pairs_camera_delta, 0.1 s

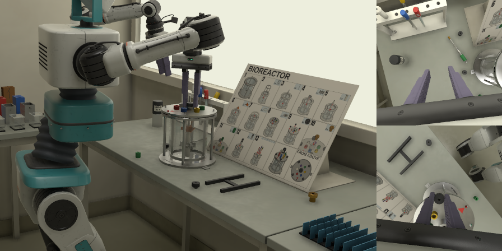R 8 -76 1855, -4 97 23, -96 -10 25, 25. L -94 -218 2211, 19 92 35, 47 23 -85, 47. Base. Camera 607, 4 -97 -24

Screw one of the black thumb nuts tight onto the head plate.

R: position x=-15 y=-2 z=+16 rotation rx=+0.7 ry=-3.7 rz=-0.9 grip=-25 | L: position x=+0 y=+0 z=+0 | base forward=+0 left=+0 turn_left=+0.0
